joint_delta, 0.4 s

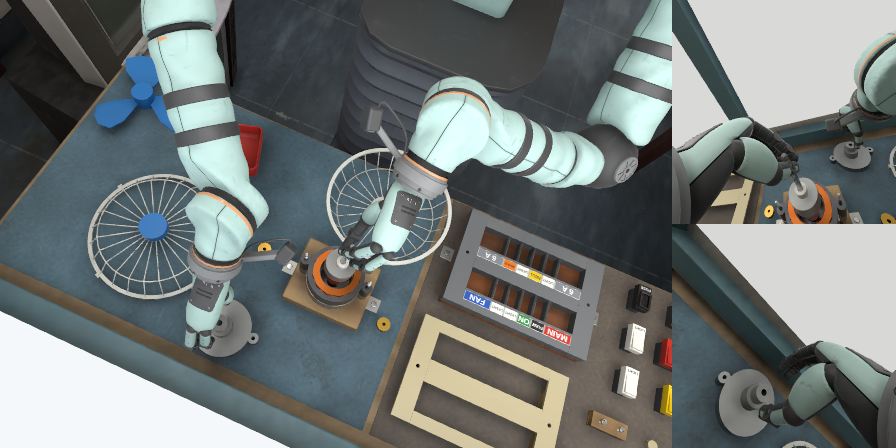R joints 81 32 -103 58 70 -43 83, 646 -148 83, -1 0 -100, 100 -3 -1, 45, tips 12 10 104, 20 68 106, 5 68 105. L joints 40 13 -40 106 31 -103 116, 511 -15 201, 24 -42 -88, -93 -35 -9, 0, tips 14 -34 104, 20 -43 105, 5 -47 105. Torso joints 298. Base. Camera 714 -15 756, -38 -5 -93, -38 92 11

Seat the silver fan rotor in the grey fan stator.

Rt500500500i500500500m500500500 L493504493495489519497500t500489496i499502499m500508496 B500500500
